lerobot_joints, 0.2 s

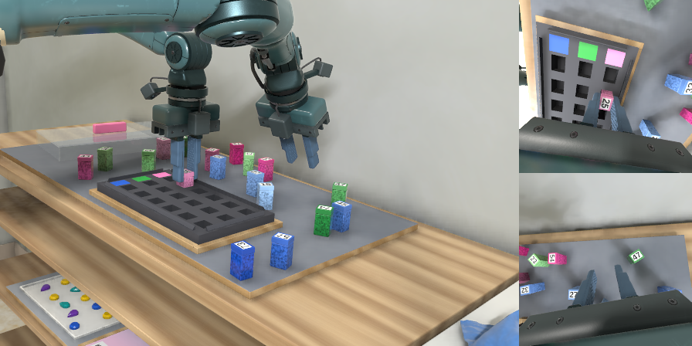R joints 95 5 -111 61 -92 50 36, 640 21 94, 43 20 -88, 42 -91 0, 34. L joints 92 31 -106 98 90 -75 -9, 460 112 56, 0 0 -100, 97 25 0, 20. Torso joints 362. Base. Camera 83 -792 358, 48 83 -29, 87 -49 6
{"right_j1.pos": 94.6, "right_j2.pos": 5.4, "right_j3.pos": -111.4, "right_j4.pos": 61.0, "right_j5.pos": -92.0, "right_j6.pos": 49.8, "right_j7.pos": 35.7, "right_grip.pos": 30, "left_j1.pos": 92.4, "left_j2.pos": 30.6, "left_j3.pos": -106.3, "left_j4.pos": 97.5, "left_j5.pos": 90.2, "left_j6.pos": -74.6, "left_j7.pos": -9.0, "left_grip.pos": 18, "t1.pos": 361.8, "forward.pos": 0.0, "left.pos": 0.0, "turn_left.pos": 0.0}

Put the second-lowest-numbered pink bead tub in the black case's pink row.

{"right_j1.pos": 94.6, "right_j2.pos": 5.4, "right_j3.pos": -111.5, "right_j4.pos": 61.0, "right_j5.pos": -92.0, "right_j6.pos": 49.8, "right_j7.pos": 35.7, "right_grip.pos": 31, "left_j1.pos": 92.4, "left_j2.pos": 30.7, "left_j3.pos": -106.2, "left_j4.pos": 97.6, "left_j5.pos": 90.3, "left_j6.pos": -74.7, "left_j7.pos": -9.0, "left_grip.pos": 28, "t1.pos": 361.8, "forward.pos": 0.0, "left.pos": 0.0, "turn_left.pos": 0.0}
